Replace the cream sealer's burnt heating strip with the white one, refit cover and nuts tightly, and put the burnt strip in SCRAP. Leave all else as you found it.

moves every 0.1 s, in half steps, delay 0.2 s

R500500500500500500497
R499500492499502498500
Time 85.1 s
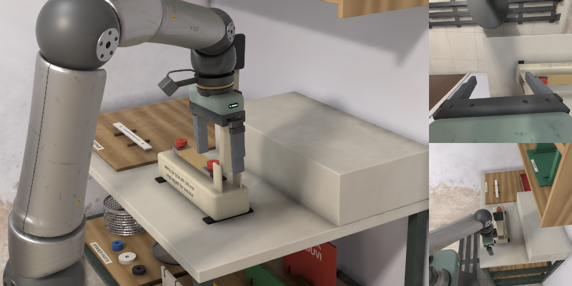C521 R501620546502600499449501586110e459543467

R502500480501506497493
R506502462503518495500
R513502443503532491492
R517502429504552488500
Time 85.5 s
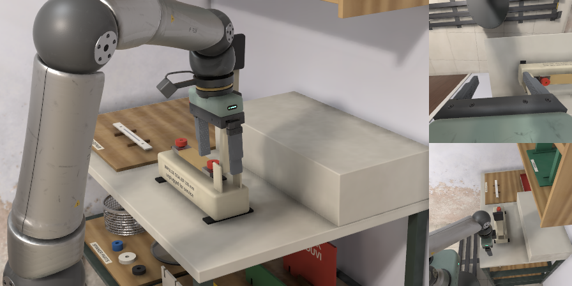C521 R501620543504600500453502588100e459543465

R523504423507572489492
R525504424511588490500e460508444
R530502425515600489493e453506454
R533502428518606490500e447504467
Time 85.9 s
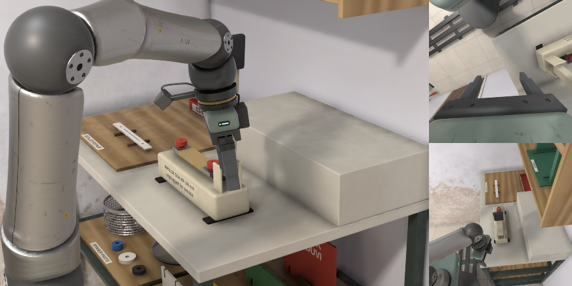C521 R505621527512599501497499600084e453545452

R532502430520606491493e446502478
R533502428522604491500e444502483
R533500428524604490492e444502489
R532502430528604491500e446502495
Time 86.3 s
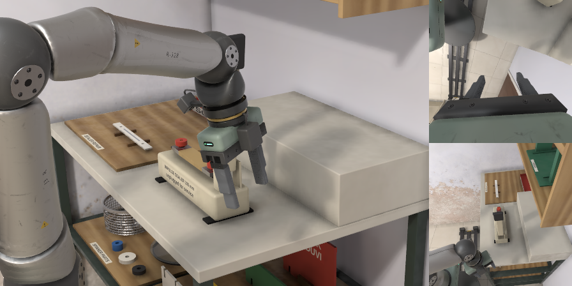C521 R512621511521598502569483570070e442546444

R532502430530604490495e448500502
R530502433529596492500
R527502442527582493500
R520500458523562494500e482506491
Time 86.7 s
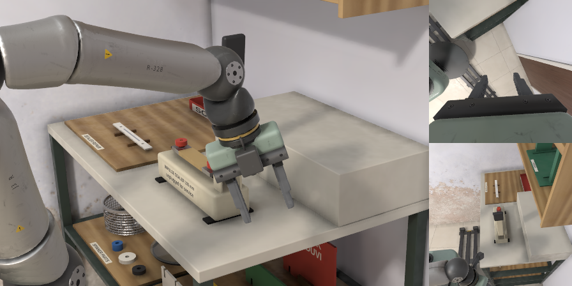C521 R520622493531595503594469486057e428546443

R513500470516542497500e498510475
R507500483508524497500e503506482
R503500495502508499497e500502494
hold
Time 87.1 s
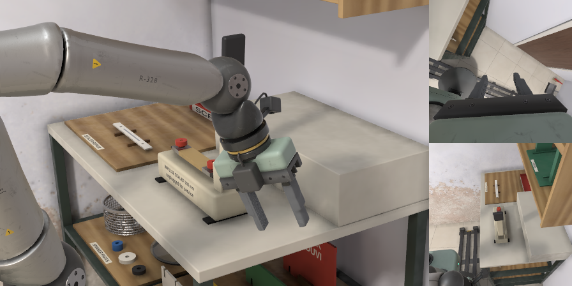C521 R523622486535594503583471452057e426547441

hold
hold
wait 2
Re508506485
Re515512470
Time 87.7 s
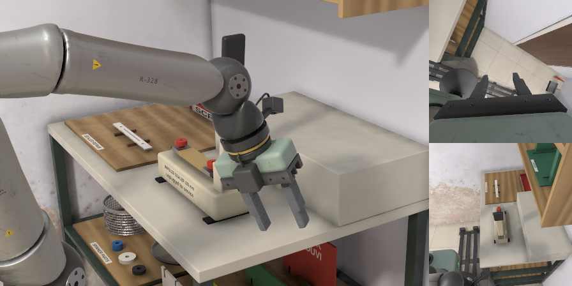C521 R523622486535593503582471450054e426548441

Re516514467
hold
hold
hold
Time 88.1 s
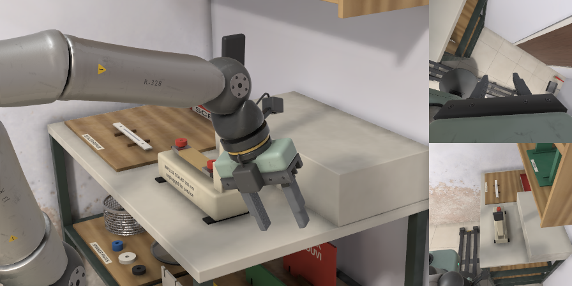C521 R523622486535593503582471451054e428550436

B500502500
B500507500
B500516500
B500524500
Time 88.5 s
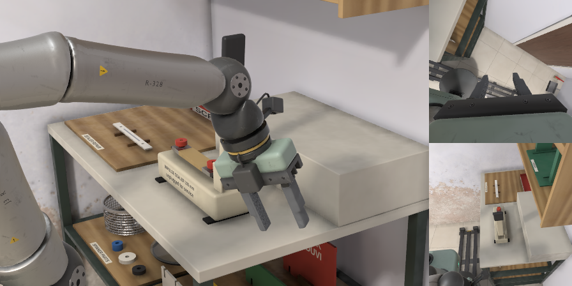C521 R523622486535593503582471451054e428550435

B500532499
B499539499
B499546499
B500551499
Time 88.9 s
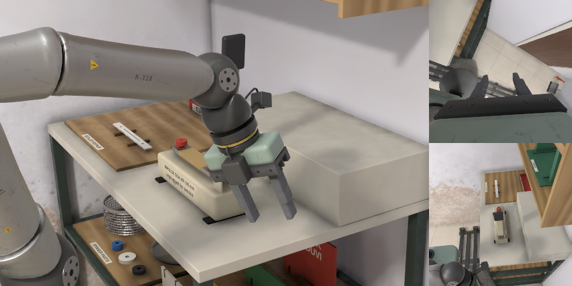C521 R519622495535594503582471450054e424550444

B500556499
B499560500
B499564500
B499567499
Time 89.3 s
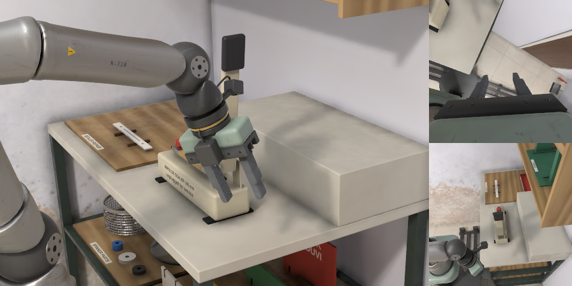C521 R507622518535593503582471450054e410550470

B499568499
B500568499
B499568499
B498567499
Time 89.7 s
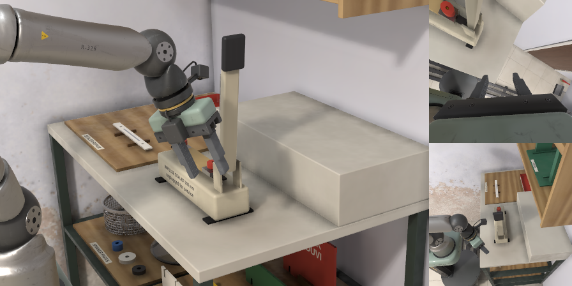C521 R493622544535593503582471450054e396550497

B499564499
B500561499
B499557499
B499551499
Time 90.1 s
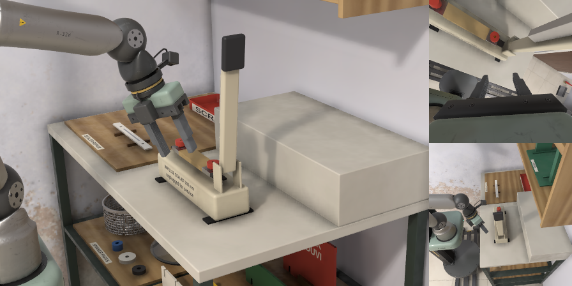C521 R479622570535593503581471450054e382550523

B499545499
B499539499
B500533500
B499525500
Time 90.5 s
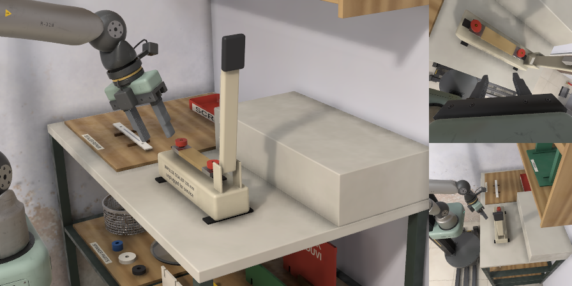C521 R470622587535594503581471450054e374550537

B499517500
B500508500
hold
hold
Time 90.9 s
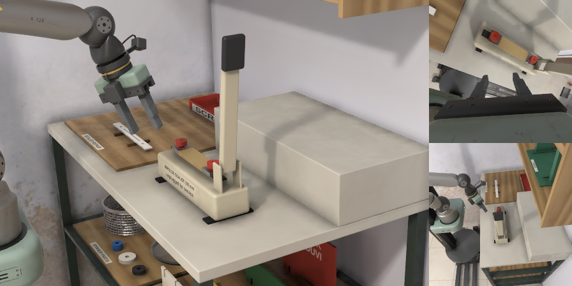C521 R464622598535593503581471450054e368550548

hold
hold
R503500503504512501500
R506502506509526503500
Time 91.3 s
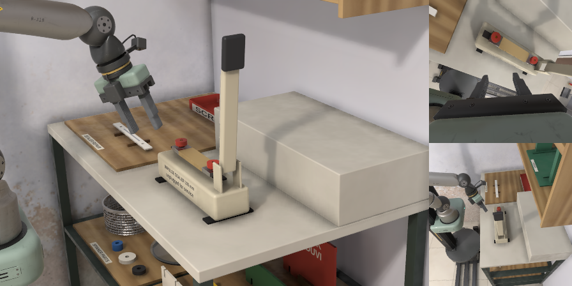C521 R464622598535593503581471450054e368550548

R508504510515546508500
R511504513522566510497
R515504518527582512500e514474569
R518506522528594514496e521474575
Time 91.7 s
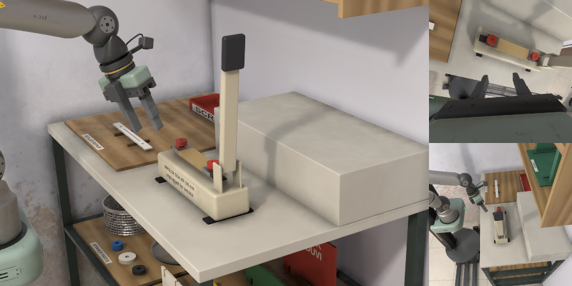C521 R465623600532595502565479427054e369546558

R520506521528600514500e524478578
R518506523525602513500e525484576
R518506522523604513500e528488571
R518506523521602512496e530492566
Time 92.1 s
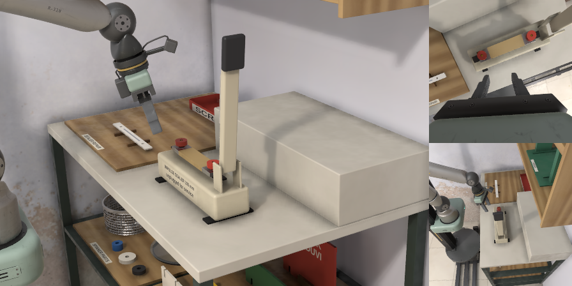C521 R469624604524597502499502400049e374541575

R518506522519602513500e533494561
R520506521516604511500
R520506521513604513500
R518506522511604513496
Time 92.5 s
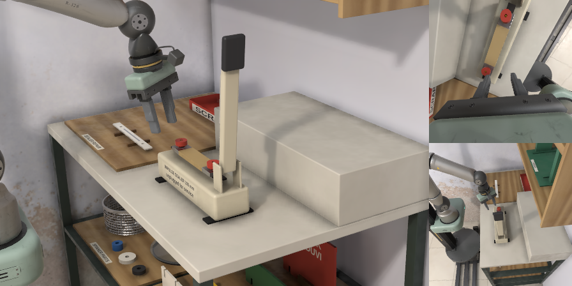C521 R473625609516599501435512425045e380540586

R518506522510604511500
R518504522508604510500
R515504520503592509500
R512504517501578508500
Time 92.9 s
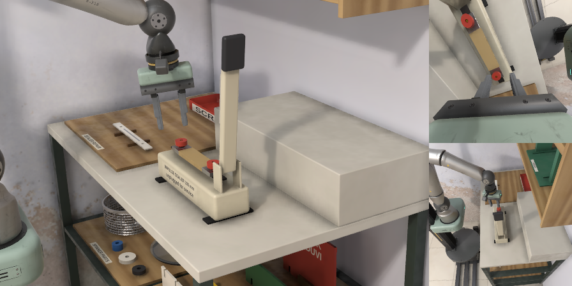C521 R477626614506600501400506507041e390541600

R508504510502554506500
R506502506501532504497
R503500503501518502500
R503500501500508500500
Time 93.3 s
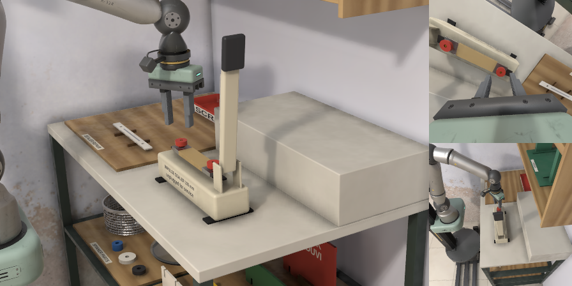C521 R480627617500600500417500555040e394542606

hold
R500500500
hold
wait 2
R500508500
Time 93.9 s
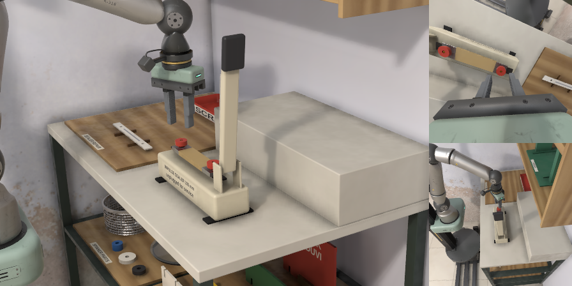C521 R480627618500600500420500560038e394542606

R500518500
R498530501e506506517
R498536501e506506519
R499536503
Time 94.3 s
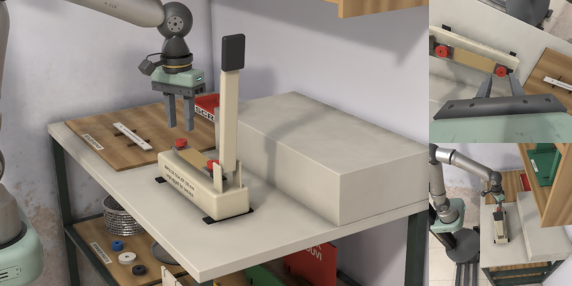C521 R480631617500600500420500560038e395543608

R500534500
R500524500
R500514500
hold
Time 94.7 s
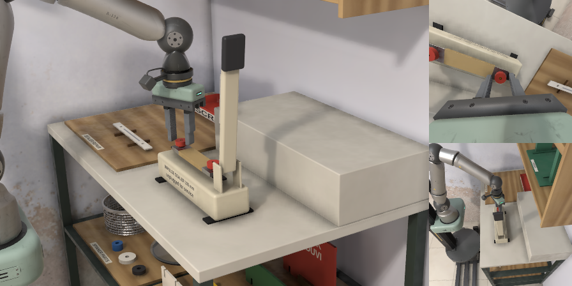C521 R480638618500600500420500560038e396544610

hold
R500500500500500500479
hold
hold
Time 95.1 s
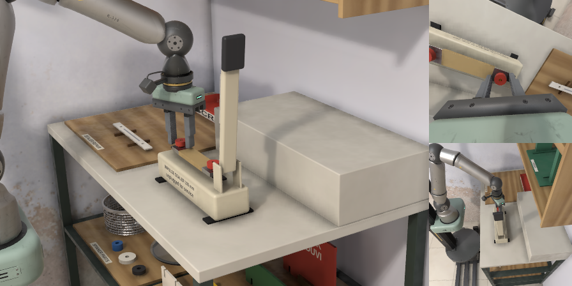C521 R480639618500600500420500560029e397544611

hold
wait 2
R500500500500476500490
R500500500500448500500
R500500500500420500500
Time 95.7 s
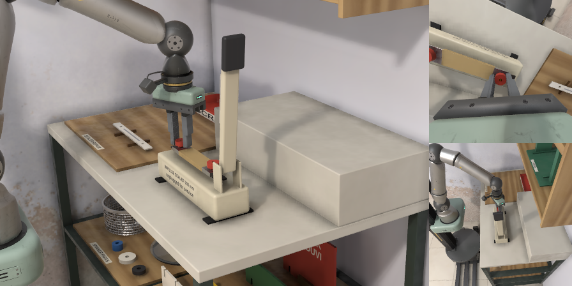C521 R480639618500600500419500558024e397544611

R500500500500396500500
R500500500500386500500
R500500500500384500500
R500500500500384500500
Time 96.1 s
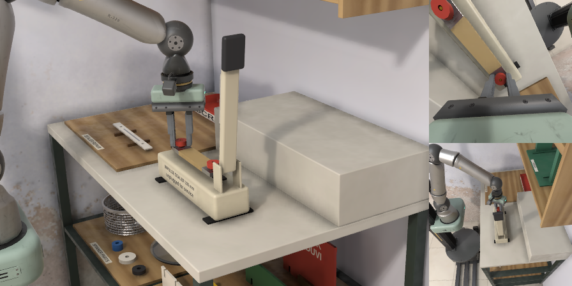C521 R480639618500600500400500495024e397544609

R500500500500384500500
R500500500500384500500
R500500500500384500500
R500500500500384500500
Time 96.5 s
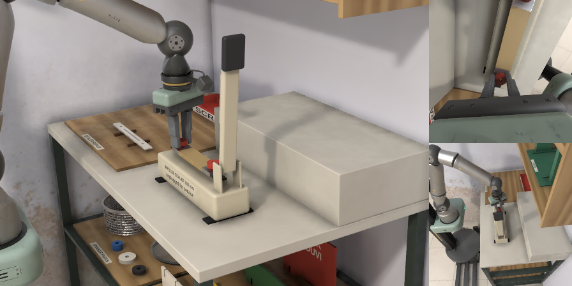C521 R480639618500600500441500419024e398543606

R500500500500384500500
R500500500500384500500
R500500500500384500500
R500500500500386500500
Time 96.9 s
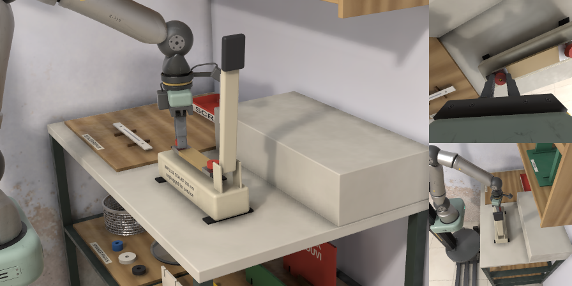C521 R480639618500600500537500407024e398543603

R500500500500384500500
R500500500500384500500
R500500500500384500500
R500500500500384500500
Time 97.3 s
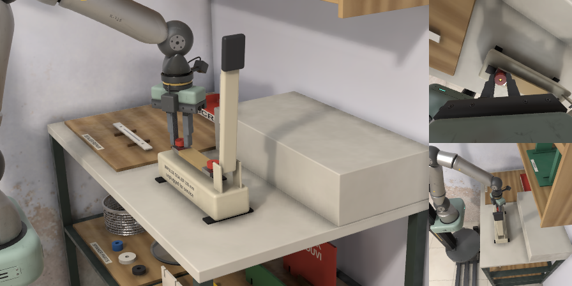C521 R480639618500600500595500470024e399543602

R500500500500384500500
R500500500500384500500
R500500500500388500500
R500500500500410500500
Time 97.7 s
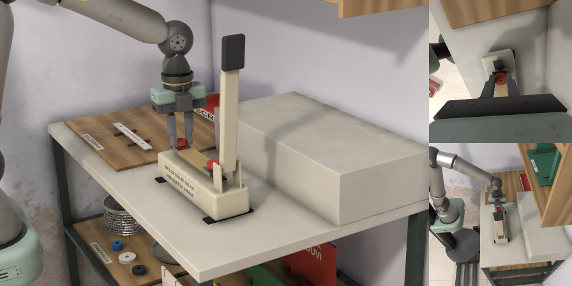C521 R480639618500600500589500546024e399543601

R500500500500438500500
R500500500500468500500
R500500500500490500500
hold
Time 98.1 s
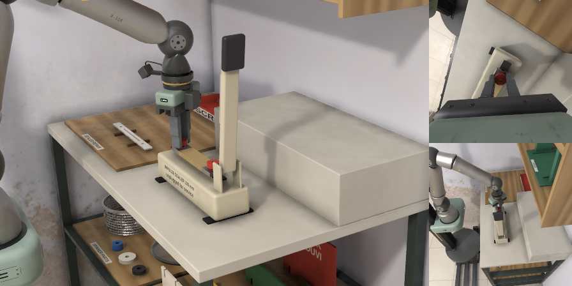C521 R480639618500600500547500588024e399543600

hold
R500500500500524500510
R500500500500552500500
R500500500500580500500
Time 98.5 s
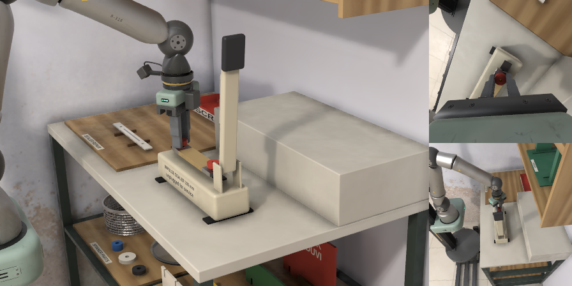C521 R480639618500600500552500585024e399543600

R500500500500602500500e498500513
R500500500500614500500
R499500503500616500500
R500500500500616500500
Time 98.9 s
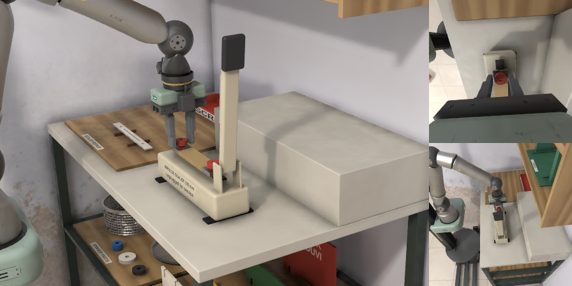C521 R480639618500600500592500540034e399543601

R500500500500616500500
R500500500500616500500
R500500500500616500500
R500500500500614500500
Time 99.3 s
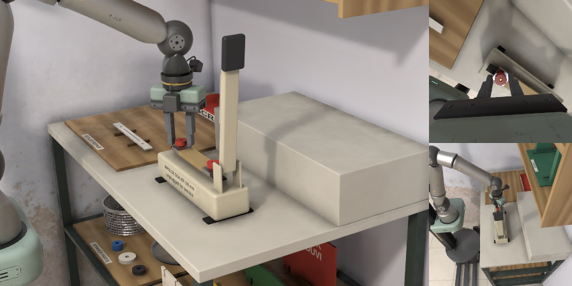C521 R480639618500600500588500453034e399543602

R500500500500614500500
R500500500501616502500
R500500500500616500500
R500500500500616500500
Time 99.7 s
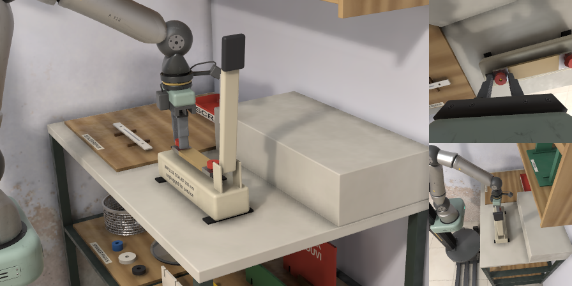C521 R480639618500600500519500402034e398543604

R500500500500616500500
R502500499500616500500
R500500500500616500500
R500500500500616500500e497502516
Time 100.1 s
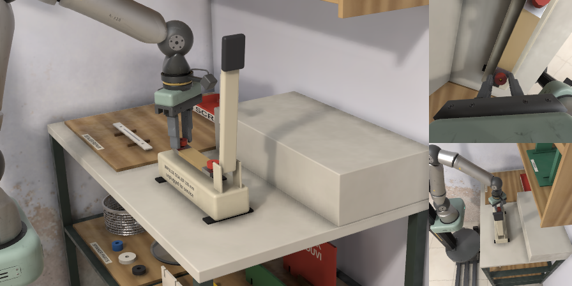C521 R480639618500600500435500424034e398543605

R500500500500616500500
R500500500500616500500
R500500500500612500500
R500500500500588500500
